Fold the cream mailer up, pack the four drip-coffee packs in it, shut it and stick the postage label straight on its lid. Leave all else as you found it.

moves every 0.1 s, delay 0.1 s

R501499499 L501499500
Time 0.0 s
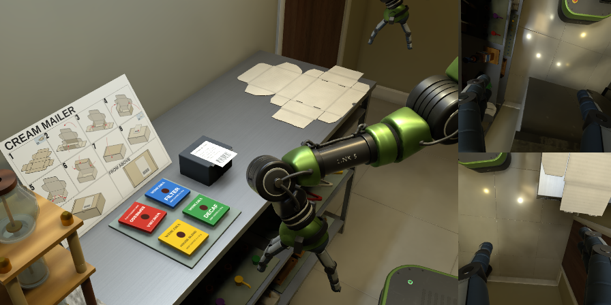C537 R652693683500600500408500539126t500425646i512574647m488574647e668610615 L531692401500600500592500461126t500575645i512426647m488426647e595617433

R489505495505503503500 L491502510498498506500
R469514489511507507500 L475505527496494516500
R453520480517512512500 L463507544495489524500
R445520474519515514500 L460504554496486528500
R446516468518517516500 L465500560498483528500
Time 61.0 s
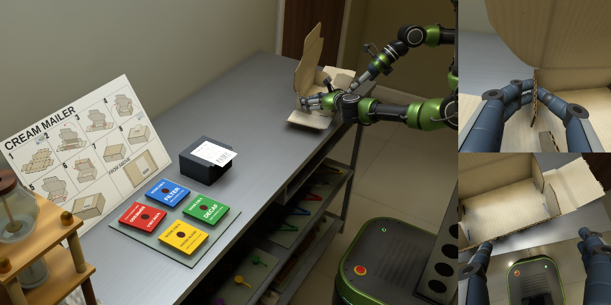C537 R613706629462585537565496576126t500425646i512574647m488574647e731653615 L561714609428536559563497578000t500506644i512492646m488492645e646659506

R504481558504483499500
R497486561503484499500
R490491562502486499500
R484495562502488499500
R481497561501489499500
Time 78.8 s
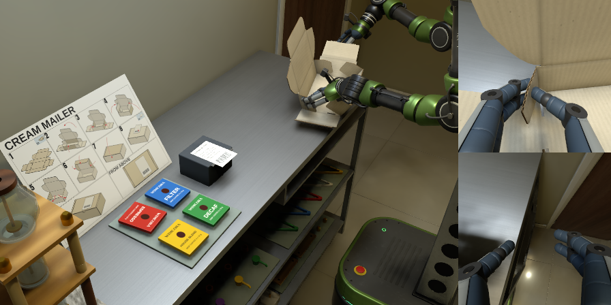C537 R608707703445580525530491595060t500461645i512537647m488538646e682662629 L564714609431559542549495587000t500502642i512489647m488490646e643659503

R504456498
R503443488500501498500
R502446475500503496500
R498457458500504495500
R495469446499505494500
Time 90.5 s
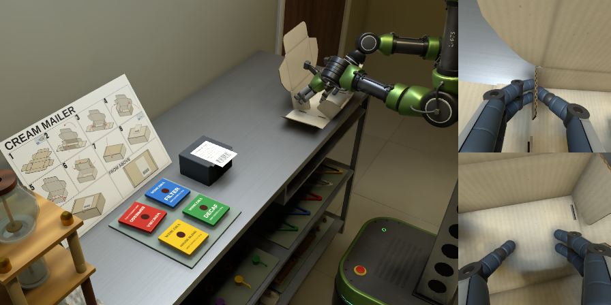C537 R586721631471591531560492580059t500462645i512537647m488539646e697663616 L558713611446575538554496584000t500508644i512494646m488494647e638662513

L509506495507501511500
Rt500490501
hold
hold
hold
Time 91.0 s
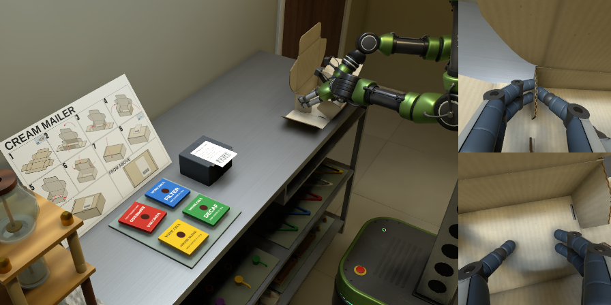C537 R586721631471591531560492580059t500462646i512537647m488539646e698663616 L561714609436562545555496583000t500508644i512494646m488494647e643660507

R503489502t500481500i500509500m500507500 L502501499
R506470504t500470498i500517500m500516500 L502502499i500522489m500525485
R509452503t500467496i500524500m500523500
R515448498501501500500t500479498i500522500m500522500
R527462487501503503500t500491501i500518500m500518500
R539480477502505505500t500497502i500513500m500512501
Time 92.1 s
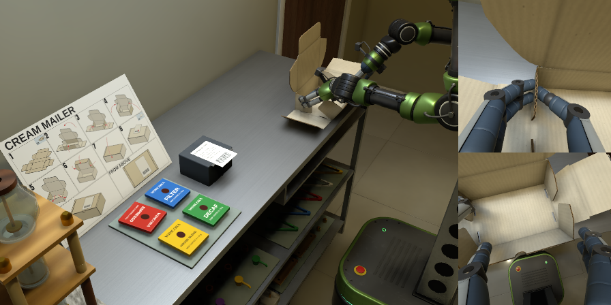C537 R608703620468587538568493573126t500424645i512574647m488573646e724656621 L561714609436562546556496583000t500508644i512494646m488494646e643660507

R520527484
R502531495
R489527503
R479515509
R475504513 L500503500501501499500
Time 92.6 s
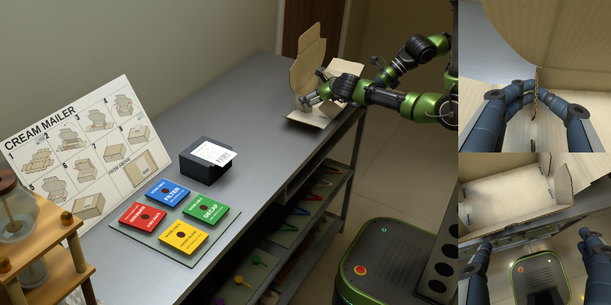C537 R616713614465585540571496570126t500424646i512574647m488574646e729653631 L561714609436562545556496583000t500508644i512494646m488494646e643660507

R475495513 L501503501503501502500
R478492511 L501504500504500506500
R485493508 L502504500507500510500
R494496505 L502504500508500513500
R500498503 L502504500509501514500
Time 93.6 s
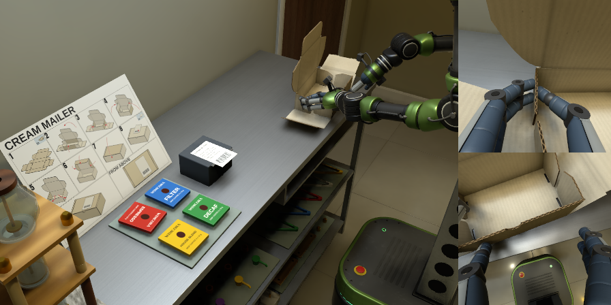C537 R607712620465585540571496571126t500424645i512574647m488574646e724656622 L561715609424536554557497582000t500508644i512494646m488495645e644659504

hold
hold
hold
L501502500499501498500
R497499502t500501501 L500501500498501496500
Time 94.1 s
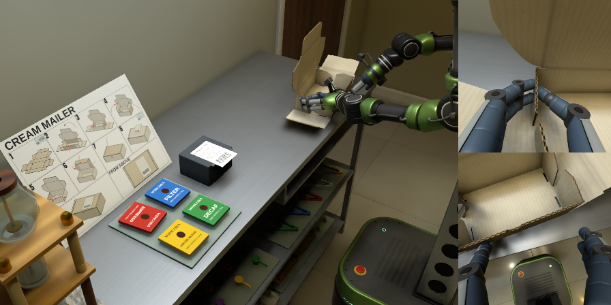C537 R607712620465585539570496571126t500424645i512574647m488574646e724656622 L561715609423534554556497583000t500508644i512494646m488495645e644659504

R496499502 L500501500498501496500
R495499501 L500501500499500497500
R495499501
R495499501t500501500 L501502500
R496499501 L501502500501501502500
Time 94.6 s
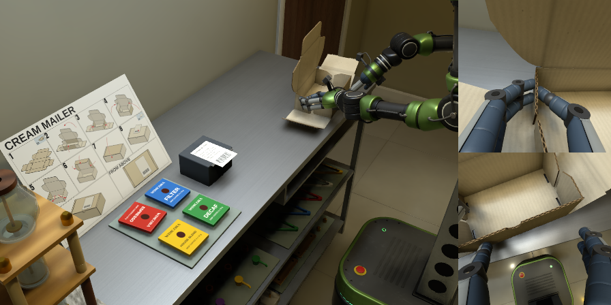C537 R606712620465585540571496571126t500425646i512574647m488574646e723657622 L561715609425539553556497583000t500508644i512494646m488495645e644659504

L501503500502501504500
L501504500503501505500i500522488m500523487
Rt500498499 L501505500503500506500
hold
R498500500t500497499 L499505499502501505500t500473484m500521489
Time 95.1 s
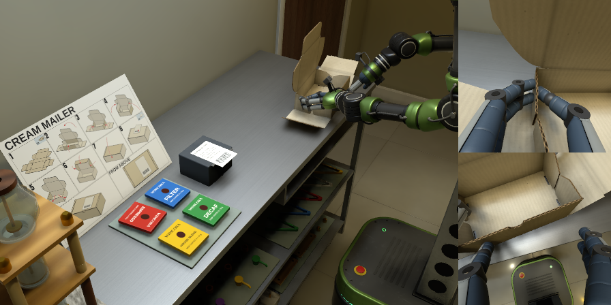C537 R605712620465585540571496571126t500427646i512574647m488574646e722657621 L561715609424536553556497583000t500508644i512495646m488495645e644659504

Rt500497499 L498506500
Rt500496499
Rt500496498
Rt500495498
hold
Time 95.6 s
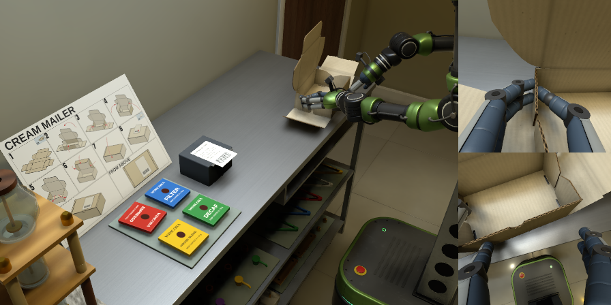C537 R606712620465585540571496571126t500427646i512574647m488574646e722657621 L561714609422533554557500582000t500508644i512494647m488495645e644659504

Rt500495498 L498509500
Rt500495498
R499498502t500501499i500496500m500495500 L498509500504500500500
R509490508501500500500t500509500i500491501m500491501
R520481516502498498500t500509503i500494502m500494502
R525475529503496496500t500521505i500485504m500485504 L498509500503500500500
R521472540504493495500t500533503i500475503m500475503 L498509500503500499500
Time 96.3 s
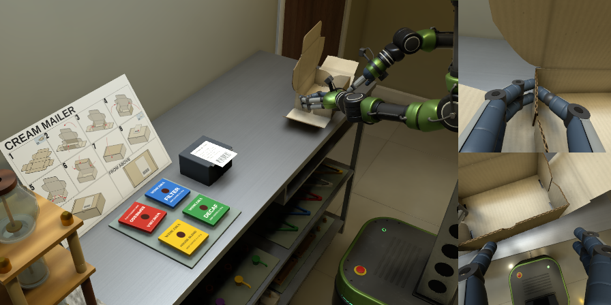C537 R608709623465584540570495571118t500432646i512567647m488567647e726656620 L561714609422533554557500582000t500508644i512494647m488495645e644659504

R516472547505492494500t500498497i500500498m500500498
R513473549505491494500t500489495i500507496m500507496 L498508500503500498500
R511477552504491495500t500492498i500506498m500506498 L498508500502500499500
R510482555504492497500t500494498i500505498m500505498 L498507500
R507487558503492499500t500497499i500502499
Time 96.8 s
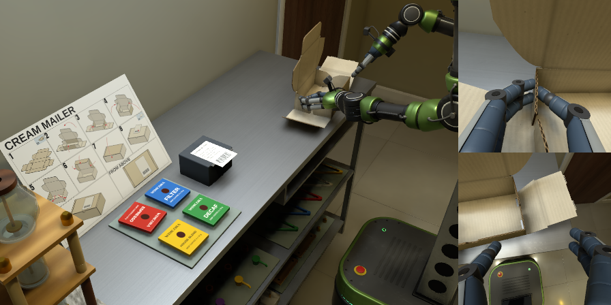C537 R617696645466585541559485579103t500440647i512560648m488560648e726654603 L561715609424536553557498582000t500508644i512494647m488495645e644659505

R506492560502492501500
R505494561502492501500
R504495561501493502500
R502498561501492502500
R499503561501491503500
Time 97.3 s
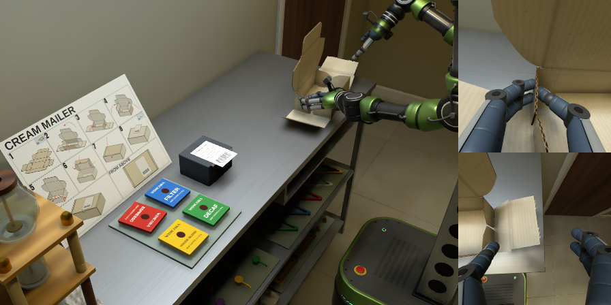C537 R620692671459583539549484586109t500436646i512563647m488563647e705660597 L561715609424537553556497583000t500508644i512495647m488494645e644659505

R492515558500488505500
R485526554499485507500
R479535550499483508500
R476538546499482509500
R474538537498484508500
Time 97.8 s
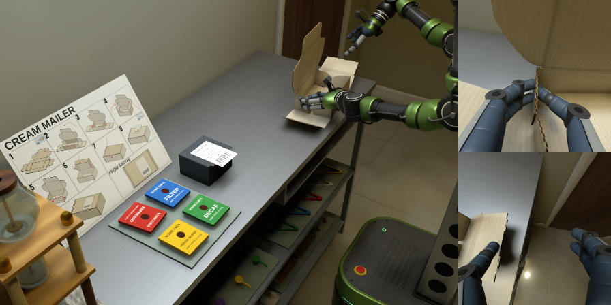C537 R614702695444578527530489595109t500436646i512563647m488563647e688663617 L561715609424537553556497583000t500508644i512495647m488494645e644659505

R475535527498486507500
R483523515
R491511506499496502500
hold
R499500499500500500500
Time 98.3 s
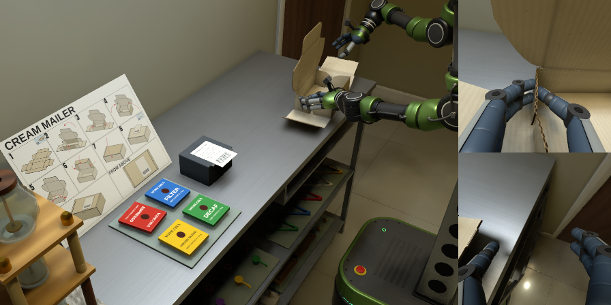C537 R606713705434574516516493598109t500436646i512563647m488563647e680661635 L561715609424537553556497583000t500508644i512495647m488494645e644659505

hold
Lt500476486i500520489m500520490
R499502498 Lt500480489i500516491m500517492
R498503496 Lt500483491i500514493m500514494
R497504494 L498505500t500485493i500512494m500512495
R496503492 L497505501t500487494i500511495m500511496
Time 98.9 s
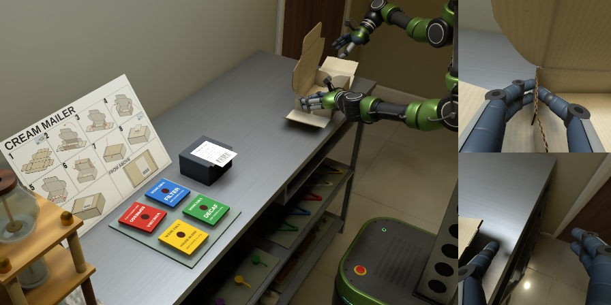C537 R606713704434574516516493598109t500436646i512563647m488563647e680661634 L561715609424537553556497583000t500508644i512494647m488494646e644659505

R495502491 Lt500488494i500510495m500510496
R495501492 Li500509495
R496500495 Lt500489495m500509496
R498500498 Li500509496m500509497
Lt500490496
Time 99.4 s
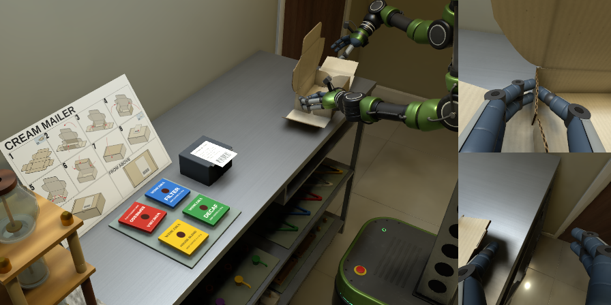C537 R605714701434574516516493598109t500436646i512563647m488563647e681662632 L561715609424537553556497583000t500509644i512494646m488494646e644659505

Li500508497
Lm500509497
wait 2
R498501500
R498501501
hold
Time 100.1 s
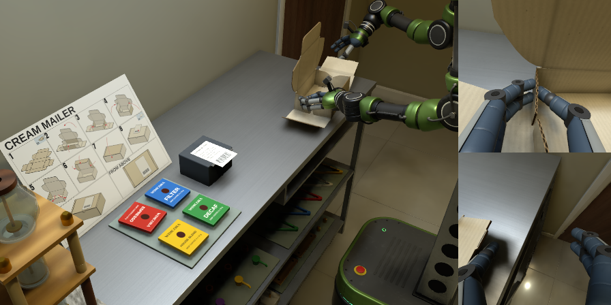C537 R604714701434574516516493598109t500436646i512563647m488563647e681662632 L561715609424537553556497583000t500509645i512494647m488494646e644659505

hold
hold
R495498490t500504500i500496500m500496500 Lt500487494i500510495m500511495
R491496480t500505500i500495500m500495500 Lt500479488i500517491m500517491
R488495473500501500500t500505500i500495500m500495500 Lt500473484i500522488m500522488
R487494472t500505500i500495500m500495500 L497504500t500473484i500522488m500522488
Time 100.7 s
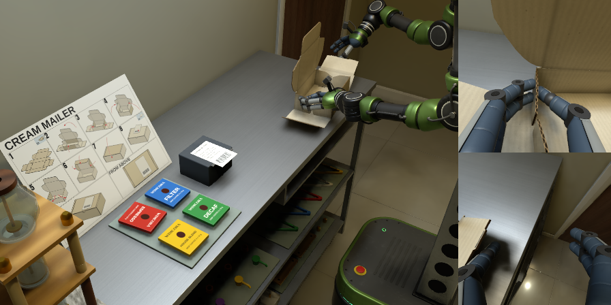C537 R604714700434574516516493598106t500438646i512561647m488561647e681662631 L561715609424537553556497583000t500509644i512494646m488494646e644659505

R488493473
R488493475500502500500t500513501i500490501m500490501 Lt500474484
R489494476499503500500t500522500i500483501m500483501
R489495477497503501500t500499500i500499500m500500499
R490496477495503501500t500491499i500505499m500505499
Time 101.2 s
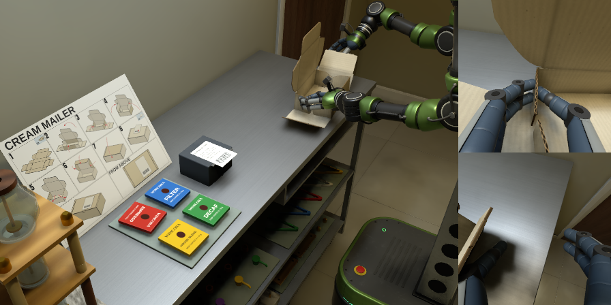C537 R598711687435574518519493598079t500453646i512549647m488549647e685663622 L561715609424537553556497583000t500508644i512495646m488494646e644659505

R490496479495503501500t500484498i500509499
R493497486496503501500t500489498
Rt500493499m500502500
R499500498
hold
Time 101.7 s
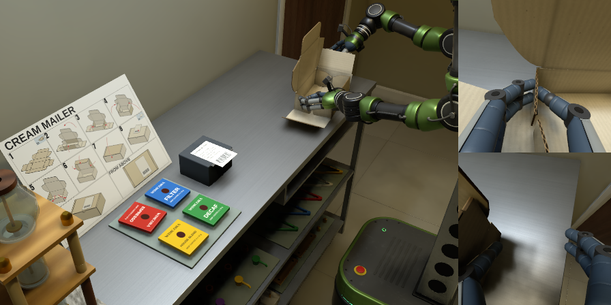C537 R595709679435574516523499597096t500441645i512554646m488554646e687663619 L561715609424537553556497583000t500508644i512495646m488494646e644659505

Rt500501500
R499500498t500504500i500495500m500495500
R495499490496500501500t500507501
R491498480493500501500t500507501i500494500m500494500
R490494476491502502500t500507500i500494500m500494500
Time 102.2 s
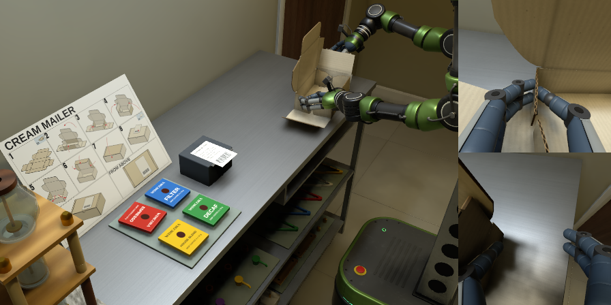C537 R594709677434574514523502597089t500444645i512550646m488551646e687663619 L561715609424537553556497583000t500508644i512495646m488494646e644659505

R490490476492503502500t500505500i500494500m500494500
R491489477493504502500t500505500i500495500m500495500
R491491477494504502500t500505500i500495500m500495500
R490495476494504503500t500505500i500495500m500495500
R489498475494504503500t500505500i500495500m500495500
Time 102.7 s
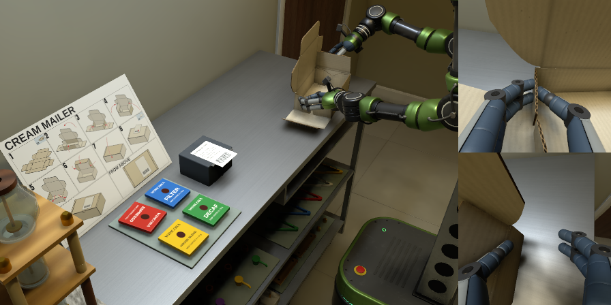C537 R590705667433573510528513595064t500462645i512543646m488543646e690663615 L560715609424537554557496582000t500508644i512494646m488494646e644659505

R488501475495501503500t500504500i500495500m500495500
R488503475496499502500t500502501i500495500m500495500
R488504476497498501500t500500503i500495500m500495500
R489505477t500496504i500495500m500495500
R491506480501500499500t500496504i500495500m500495500
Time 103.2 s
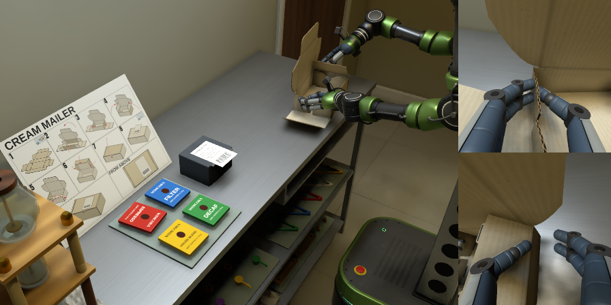C537 R586705658430571506529520594031t500488641i512536646m488536646e692663613 L560715609424537554557496582000t500508644i512494646m488495646e644659505

R493509483502502498500t500496504i500495500m500495500
R495514490505504497500t500499503i500495500m500495500
R496519495506506497500t500500502i500495500m500495500
R497524500508508496500t500501501i500495500m500495500
R497526502509509495500t500500501i500495500m500495500
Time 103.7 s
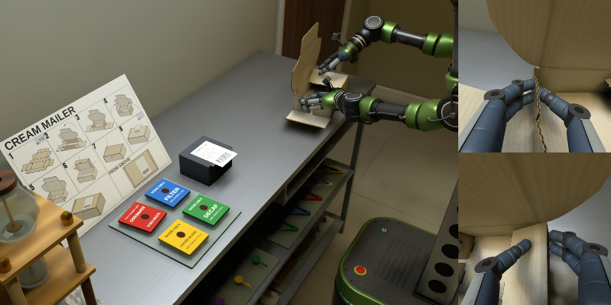C537 R583709653433573514534514593026t500486645i512529646m488529646e695663612 L560715609424537553556497583000t500508644i512494646m488495646e644659505

R498525504509509495500t500499500i500495500m500495500
R498523505508508496500t500499500i500495500m500495500
R498519506506506497500i500495500m500495500
R497514507504504498500i500495500m500495500
R497508507i500495500m500495500
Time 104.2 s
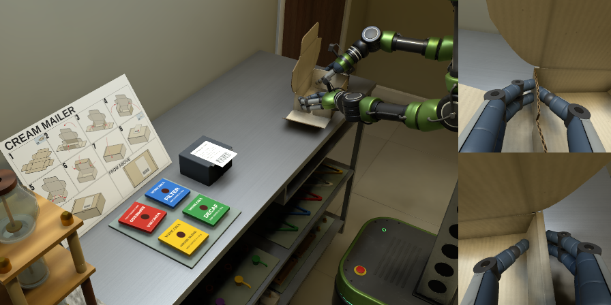C537 R582718654439574529545502589022t500484645i512523646m488523646e697663612 L560715609424537553556497583000t500508644i512494646m488495646e644659505

R497504507t500501500i500495500m500495500
R498501507i500495500m500495500
R499500506i500495500m500495500
R501500506t500501500i500495500m500495500
R501499505i500495500m500495500
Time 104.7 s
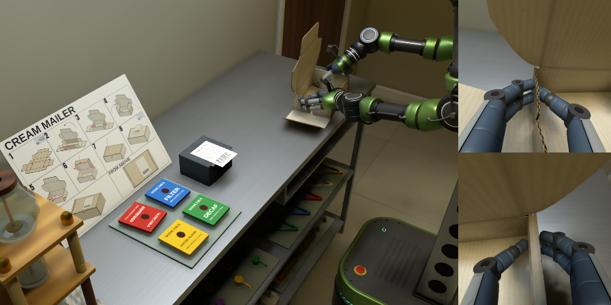C537 R582720657440574531546500589015t500483646i512515647m488516646e696663612 L560715609424537553556496583000t500508644i512494646m488495646e644659505

R501499505i500495500m500495500
R501499504501500501500i500495500m500495500
R500500503502500502500i500495500m500495500
R500500502502500503500i500495500m500495500
R500501502501500503500i500499500m500498500
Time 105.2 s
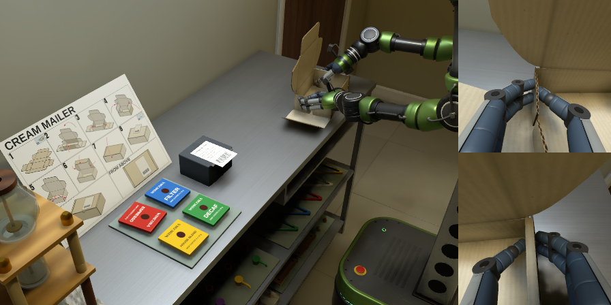C537 R582719658439573532546499589011t500481647i512509647m488509647e696663612 L560715609424537553556497583000t500508644i512494646m488494646e644659505

R499501502501500503500t500515494i500492496m500492496
R499501501501500503500t500525488i500484492m500485492
R499501501501501503500t500533482i500478488m500478488
R500500500501501503500t500527484i500479488
R500500500502500502500t500527485i500479488
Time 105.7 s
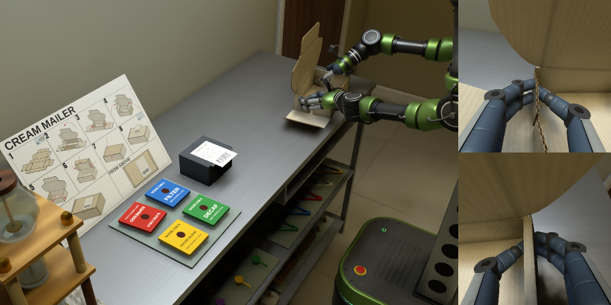C537 R582720659436570533546500589003t500486644i512506646m488507646e697663611 L560715609424537553556497583000t500508644i512494646m488495646e644659505

Rt500526486m500479489
hold
hold
R499501500502501503500
R499501500504501505500
R499502500505501505500
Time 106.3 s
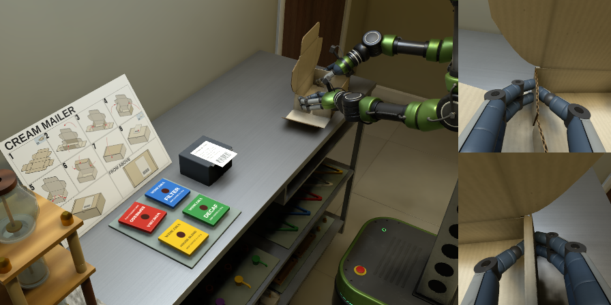C537 R582720659435568535546499589003t500486644i512506646m488506645e698663611 L560715609424537554556497582000t500508644i512494646m488495646e644659505

R499503500505501505500
R500505500504501504500
R500506500503501504500
hold
R500506500
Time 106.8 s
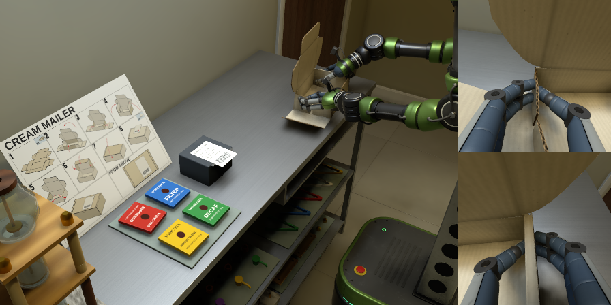C537 R582720659433564538547497588003t500486644i512506646m488506645e699662610 L560715609424537553556497583000t500508644i512494646m488494646e644659505

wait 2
R500506499503501505500t500521490i500483491m500484492
R500507499504502505500t500516494i500487494m500488495
R500508499t500512495i500490495m500491496
R501509499t500512495i500492496m500493497
R501510499504501505500t500511496i500494497m500494498
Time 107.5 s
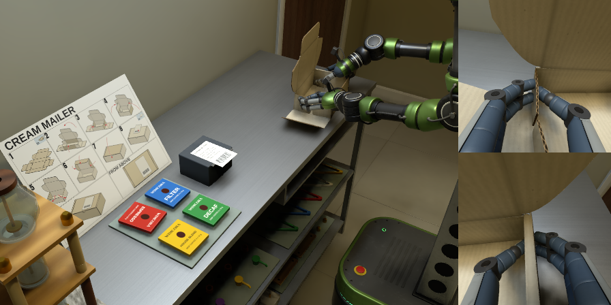C537 R582720659433564539548497588004t500485645i512506646m488506645e700662610 L560715609424537553556497583000t500508644i512494646m488494646e644659505

R501512498t500510497i500495498m500495499
R501512498504501506500t500509497m500496499
R501513498t500508497i500496498
Rm500496498
R501512498m500497499
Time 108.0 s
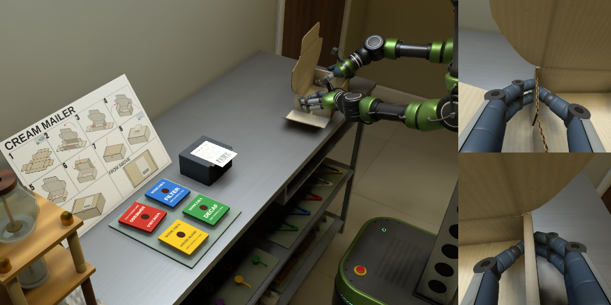C537 R582720659434563540549496587005t500485645i512507646m488507646e700662610 L560715609424537553556496583000t500508644i512494646m488494646e643659505

R500508498503500504500t500507498i500497499
R499504499501500503500
R498501500500499502500
R498499500499499502500
hold
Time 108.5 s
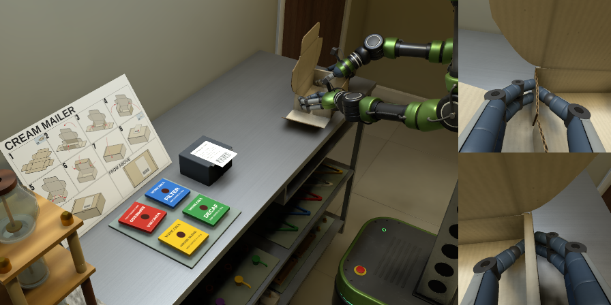C537 R582720659435565539548496588005t500485645i512507646m488507646e699663611 L560715609424537553556497583000t500508644i512494646m488494646e644660505

hold
Rt500506498
Ri500495498
hold
Lt500490494i500501498m500501499
Lt500517501i500489500m500488501
